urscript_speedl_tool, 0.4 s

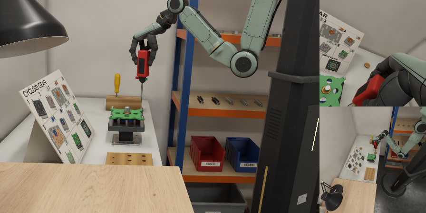R -56 168 1336, 0 100 1, -94 0 34, 36, tips 20 27 149, 30 82 150, 8 82 149, -13 51 68. Base. Camera 487, 2 26 97, 100 -7 0

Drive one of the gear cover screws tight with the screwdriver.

speedl(in_tool([0.038, -0.021, 0.014, -0.01, 0.01, -0.03]), a=5)
rq_move(208)
set_thumb([0.000, 0.000, 0.000])
set_index([0.000, 0.000, 0.000])
set_middle([0.000, 0.000, 0.000])
set_ring([0.000, 0.000, 0.000])
set_base([0.000, 0.000, 0.000])
